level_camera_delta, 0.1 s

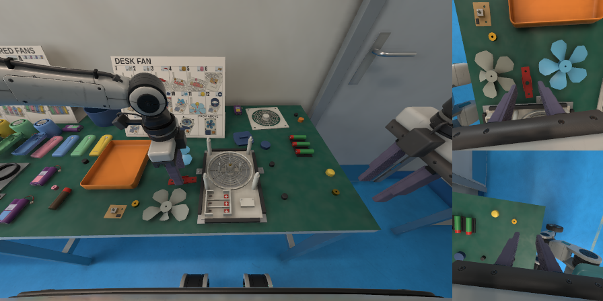R 333 306 167, 0 100 0, 2 0 -100, 40. L -145 396 263, -1 100 0, -11 0 99, 51. Base. Head 0 48. Camera 443, 0 74 67, 100 0 0

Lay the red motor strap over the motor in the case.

R500500500499500500500 L500501500500500500482 B500500500
